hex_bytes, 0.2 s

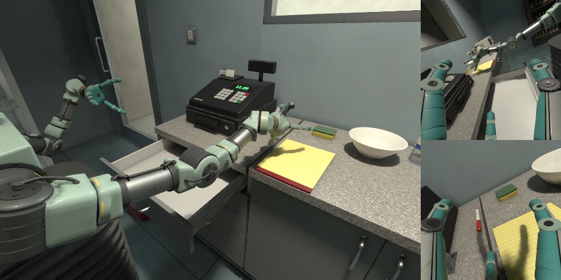R 317 387 822, 68 34 65, 20 77 -61, 142, tips 0 -82 147, 71 41 147, -71 41 147. L -418 275 879, 88 7 -46, -46 -5 -89, 142, tips 0 82 147, 71 -41 147, -71 -41 147. Camera 1372, -1 48 88, 100 3 0

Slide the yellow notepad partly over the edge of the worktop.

7FD7F680280A80980D000800800800800800800800800800800800801800800800000800800800800800800800800800
